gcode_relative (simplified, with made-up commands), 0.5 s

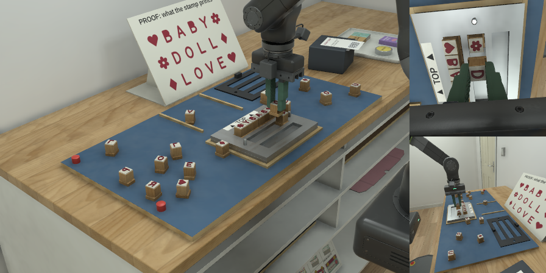R 456 -60 88, 0 0 -100, -100 5 0, 19. Camera -111 864 604, 57 -67 -48, -77 -63 -4

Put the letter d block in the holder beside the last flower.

G91 G1 X0.3 Y-2.2 Z-29.4 A0.1 B-0.2 C0.0 S0.0
